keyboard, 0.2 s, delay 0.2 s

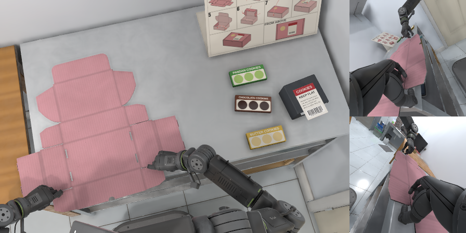R -47 1394 239, -21 98 1, -98 -21 6, 19, tips 14 18 90, 14 61 92, 5 37 62, -8 34 56, -18 33 50. L -399 1393 136, 17 98 12, -79 21 -58, 18, tips 14 -18 90, 14 -61 91, 5 -37 62, -8 -34 56, -18 -33 50. Base. Camera 1402, 0 96 29, 100 0 0

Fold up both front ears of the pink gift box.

R> f1 w1 L> a1 f2 x1
